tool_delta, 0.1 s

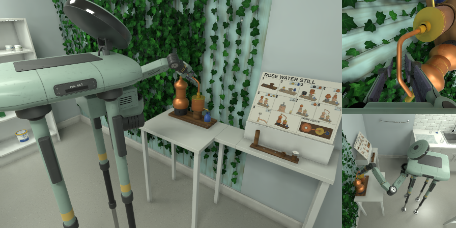R 139 411 1411, 53 58 62, -64 75 -17, 30. Base. Camera 724, -1 44 90, 100 2 0

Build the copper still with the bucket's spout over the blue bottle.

R498495484 B500500500
